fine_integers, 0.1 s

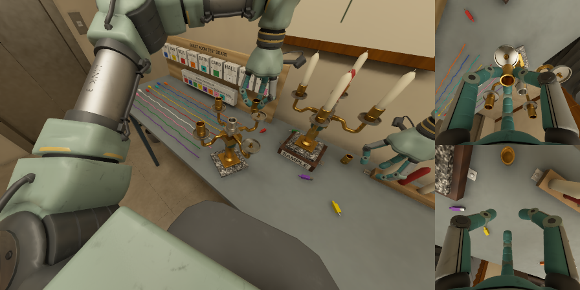R 554 -306 112, 1 5 -100, -34 -94 -5, 46, tips 0 -31 147, 27 16 147, -27 16 146. L 516 103 256, 0 1 -100, -56 -83 -1, 21, tips 0 19 146, 16 -9 146, -16 -9 146. Base. Camera 98 33 499, 61 30 -73, 44 -90 0
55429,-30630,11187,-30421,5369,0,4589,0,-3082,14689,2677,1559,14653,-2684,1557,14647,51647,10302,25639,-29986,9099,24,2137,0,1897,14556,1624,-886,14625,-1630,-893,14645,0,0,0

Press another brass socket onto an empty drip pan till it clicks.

61412,-30376,8556,-30373,2317,-324,4630,0,-3080,14647,2728,1528,14717,-2691,1573,14644,51624,10335,25669,-29999,9103,30,654,0,1122,14204,624,-299,14129,-597,-252,14145,0,13,1
